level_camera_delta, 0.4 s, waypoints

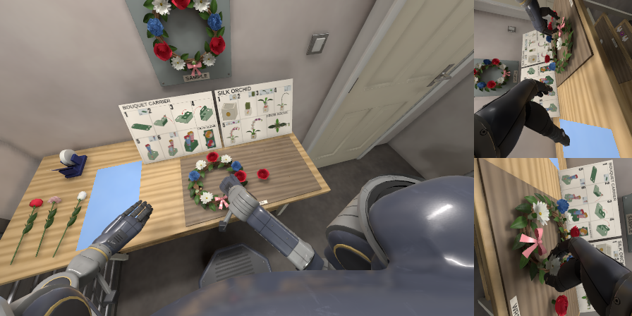R -8 635 276, 33 89 32, -77 5 64, 25, tips 15 26 124, 24 67 125, 6 65 125, -10 41 61, -21 40 55. L -356 574 135, -40 73 56, -75 9 -66, 96, tips 15 12 123, 21 -106 124, 4 -106 125, -13 -107 122, -28 -104 102. Base. Head -15 55. Camera 708, 0 82 57, 100 0 0

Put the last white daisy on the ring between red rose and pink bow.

R500502500500500500485t500504499i500499500m500498499r500500500l500500500 L500500500 B500500500
